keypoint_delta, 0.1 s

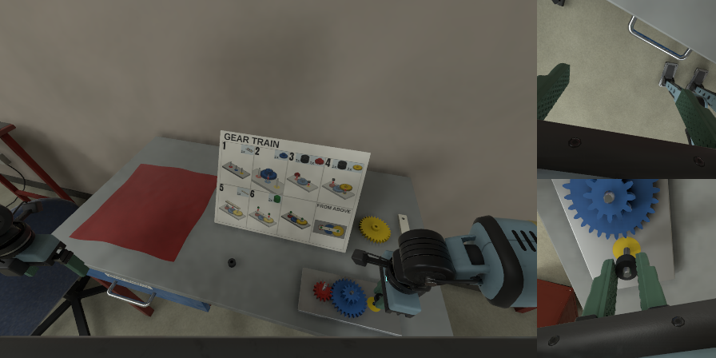R 262 565 173, 0 100 0, 21 0 98, 21. L -493 519 217, 0 100 -1, 100 0 0, 110. Base. Head 0 45. Camera 1428, 0 71 71, 100 0 0

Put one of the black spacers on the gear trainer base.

R500506500504499520496499480 L500500500 B500500500
